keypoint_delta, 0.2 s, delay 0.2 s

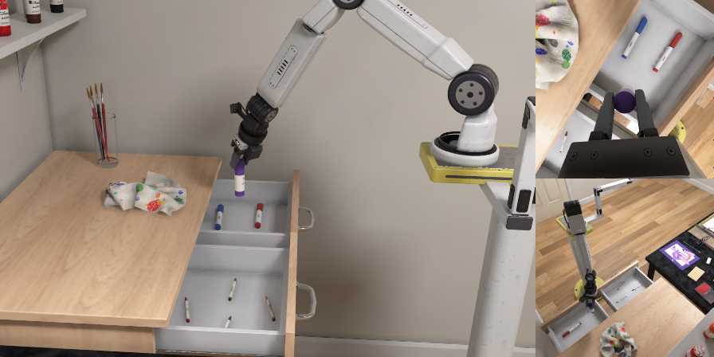R -59 600 1519, -30 87 40, 80 0 60, 25. Camera 1490, 1 39 92, 100 -2 0

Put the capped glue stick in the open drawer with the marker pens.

R501594502519500515479500484
